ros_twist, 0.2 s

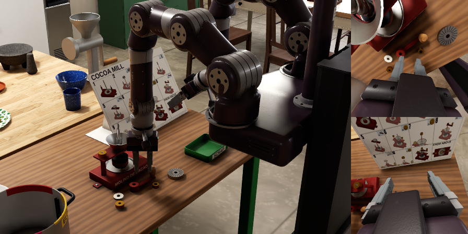R 508 -163 1040, 71 4 -70, 5 -100 -1, 94. L 403 154 945, 1 0 -100, -77 -64 -1, 31. Base. Camera -499 1088 1786, 57 -69 -45, -77 -64 0

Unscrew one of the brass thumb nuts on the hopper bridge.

right_twist: {linear: {x: 0.002, y: 0.001, z: -0.001}, angular: {x: 0.00, y: 0.00, z: 0.00}}
right_gripper: {position: 0.094}
left_twist: {linear: {x: 0.080, y: 0.102, z: 0.113}, angular: {x: 0.00, y: 0.01, z: -1.95}}
left_gripper: {position: 0.031}
cmd_vel: {linear: {x: 0.000, y: 0.000}, angular: {z: 0.00}}
